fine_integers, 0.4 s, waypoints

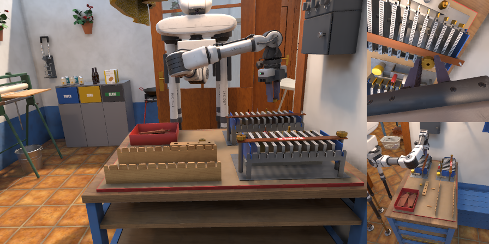R 607 298 187, 1 8 -100, -55 83 6, 27. Base. Camera 1578 -3 391, -96 -6 -29, -5 100 -5
60685,29764,18730,-8889,29714,1195,2655,0,0,0

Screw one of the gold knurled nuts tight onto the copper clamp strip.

61375,39385,18745,-16141,25834,1994,0,-61,19,0
